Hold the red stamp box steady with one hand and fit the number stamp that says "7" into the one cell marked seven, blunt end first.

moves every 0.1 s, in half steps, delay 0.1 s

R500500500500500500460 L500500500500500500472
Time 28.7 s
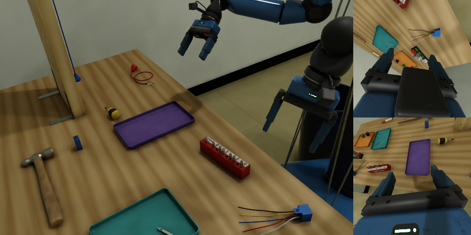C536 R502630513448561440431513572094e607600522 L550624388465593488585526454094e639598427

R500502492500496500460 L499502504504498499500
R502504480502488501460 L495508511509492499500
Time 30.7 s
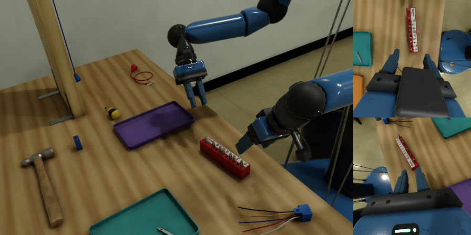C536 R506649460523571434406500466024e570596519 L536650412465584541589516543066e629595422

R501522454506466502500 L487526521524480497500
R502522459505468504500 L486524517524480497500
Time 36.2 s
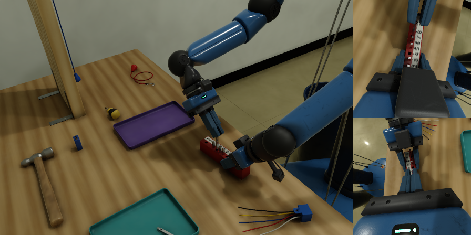C536 R518656433541576449422500438005e559588502 L524676427459574553579500562039e609585418

R498506499
R500506500
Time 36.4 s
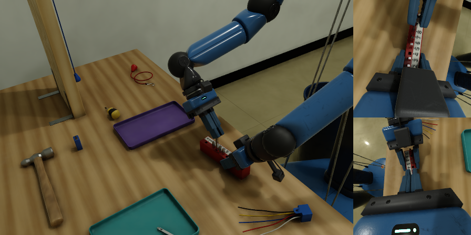C536 R518657433541576449422500438005e559588502 L524676427459574553579500562039e609585418

R500506500
R500504500
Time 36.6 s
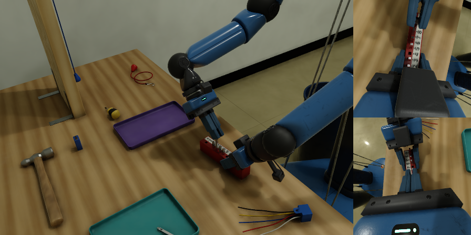C536 R518658433541576449422500438005e559588502 L524676427459574553579500562039e609585418

hold
hold
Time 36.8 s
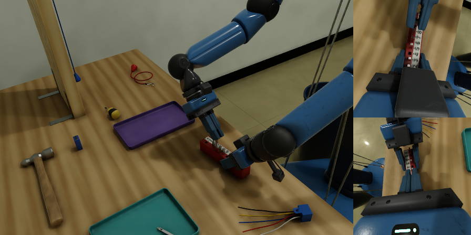C536 R517658433541576449422500438005e559588502 L524676427459574553579500562039e609585418

R502508501
R502518501
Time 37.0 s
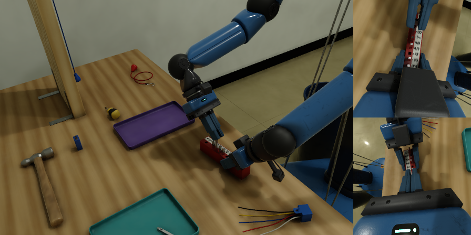C536 R517659433541576449422500438005e559588502 L524676427459574553579500562039e609585418

R500522500
R500524500
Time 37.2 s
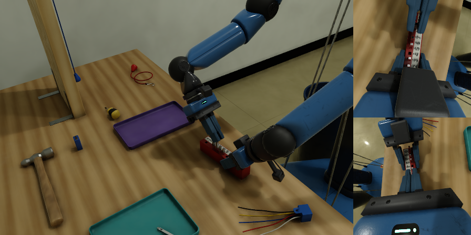C536 R518662433541576449422500438005e557587501 L524676427459574553579500562039e609585418

R500522500
R500516500
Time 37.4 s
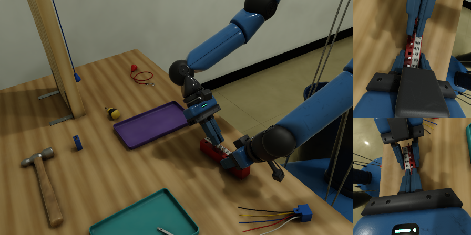C536 R518664433541575449422500438005e556586501 L524676427459574553579500562039e609585418

R500510500
R500506500
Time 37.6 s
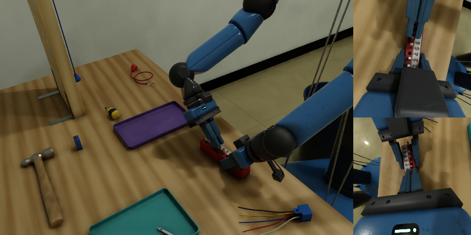C536 R518666433541576449422500438005e555586500 L524676427459574553579500562039e609585418

hold
hold
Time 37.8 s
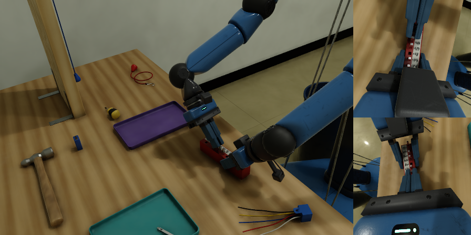C536 R517666433541575449422500438005e555585500 L524676427459574553579500562039e609585418

R499502502500500500515
hold
hold
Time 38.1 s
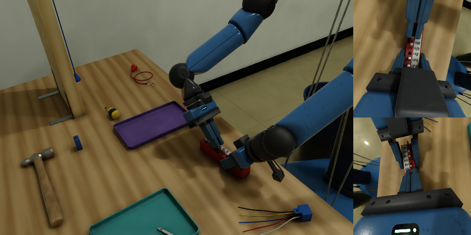C536 R517666433541575449422500438005e554585500 L524676427459574553579500562039e609585418

R502502501
hold
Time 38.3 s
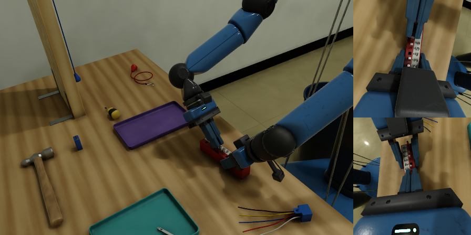C536 R517666433541575449422500438006e554585500 L524676427459574553579500562039e609585418

hold
R500496500 L500500500498500499529
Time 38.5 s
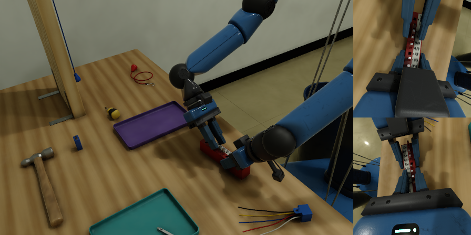C536 R518666433541575449422500438020e555585500 L524676427459574553579500562039e609585418

R500482500
R499464502
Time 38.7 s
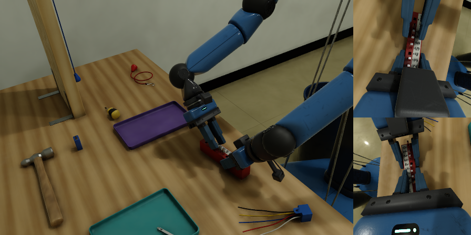C536 R518666433541575449422500438020e555585500 L524676427459575552579500562039e610585418

R495450509
R489442515 L502496499
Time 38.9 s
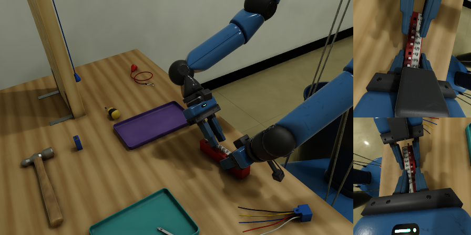C536 R517662433541576449422500438020e557587501 L524676427459575552579500562051e610585418

R483442522 L507482492
R480446525 L514464481
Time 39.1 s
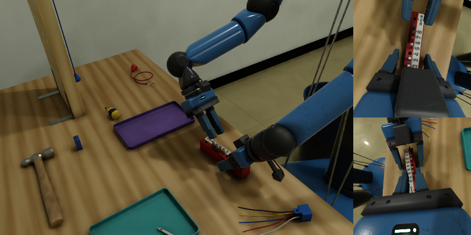C536 R516656435541576449422500438020e559589503 L524676427459575552579500562068e610585418

R479454527 L524440470
R480460525 L533424462
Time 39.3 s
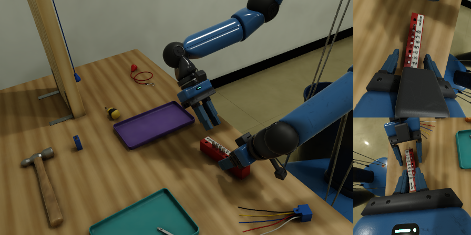C536 R514649438541576449422500438020e559589505 L526672425459575552579500562068e615589419

R485468521 L532428464502500501500
R489476515 L523444472
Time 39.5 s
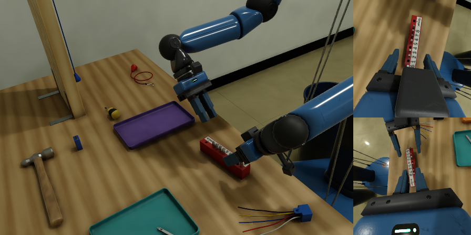C536 R511645441541576449422500438020e558589506 L529663421459575552578500562068e623592420

R493488508 L514468483
L504490495500500500500
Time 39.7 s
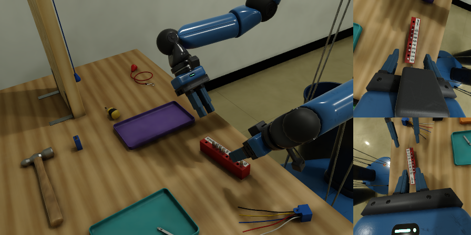C536 R510642443541576449422500438020e558589507 L532656417459575552578500562068e627594420

hold
hold
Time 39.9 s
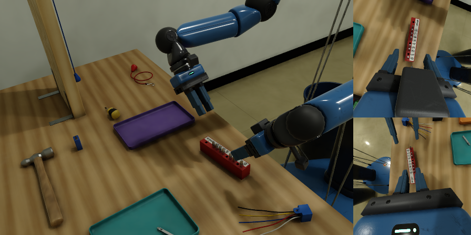C536 R510642443541575449422500438020e558589507 L533655417459575552578500562068e627594420

hold
hold
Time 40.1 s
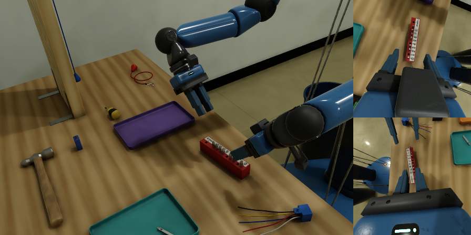C536 R510642443541575449422500438020e558589507 L533656417459575552578500562068e627594420

hold
hold
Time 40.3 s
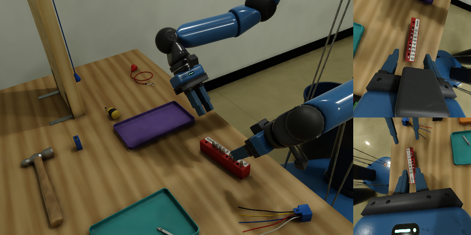C536 R510642443541575449422500438020e558589506 L533655417459575552578500562068e627594420

hold
hold
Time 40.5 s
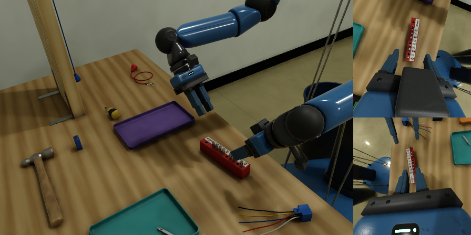C536 R510642443541575449422500438020e558589506 L533655417459575552578500562068e627594420

hold
hold
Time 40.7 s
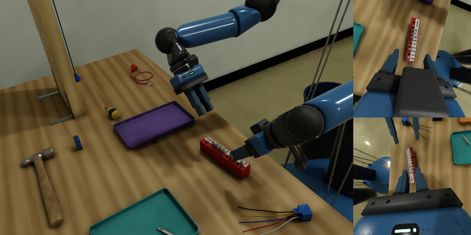C536 R510642443541575449422500438020e558589506 L533655417459575552578500562068e627594420

hold
hold
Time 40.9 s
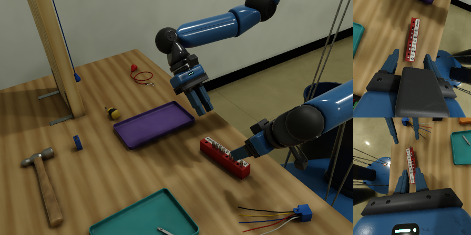C536 R510642443541575449422500438020e558589506 L533655417459575552578500562068e627594420

done
